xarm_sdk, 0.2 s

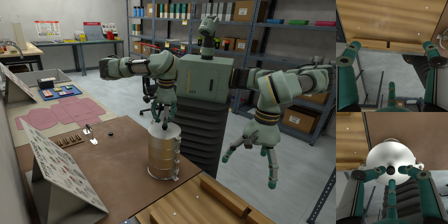R 420 -86 1107, 1 -1 -100, -88 -48 -1, 31, tips 0 -24 146, 21 12 146, -20 12 146. L 573 257 1109, 0 0 -100, 9 -100 0, 142, tips 0 81 147, 70 -40 146, -70 -41 146. Base. Camera 1106 162 1499, -85 -29 -43, -34 94 4
right.set_servo_cartesian([420.1, -85.9, 1106.7, -179.6, -0.9, -61.4])
right.set_gripper_position(188)
right.move_thumb(0.0, -23.8, 146.3)
right.move_index(21.0, 12.1, 146.2)
right.move_middle(-19.9, 11.7, 145.9)
left.set_servo_cartesian([572.7, 257.0, 1109.1, 179.9, 0.1, 4.9])
left.set_gripper_position(850)
left.move_thumb(0.0, 80.6, 147.2)
left.move_index(69.8, -39.9, 146.4)
left.move_middle(-70.1, -40.8, 146.3)
base.move(0.0, 0.0, 0.0)

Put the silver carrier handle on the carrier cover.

right.set_servo_cartesian([409.2, -139.8, 1119.7, -179.8, -0.4, -68.4])
right.set_gripper_position(211)
right.move_thumb(0.0, -25.1, 146.2)
right.move_index(22.4, 13.0, 146.3)
right.move_middle(-21.2, 12.5, 146.0)
left.set_servo_cartesian([572.5, 257.3, 1109.3, 179.8, 0.1, 4.9])
left.set_gripper_position(847)
left.move_thumb(0.0, 80.2, 147.2)
left.move_index(69.9, -40.0, 146.3)
left.move_middle(-69.7, -40.5, 146.8)
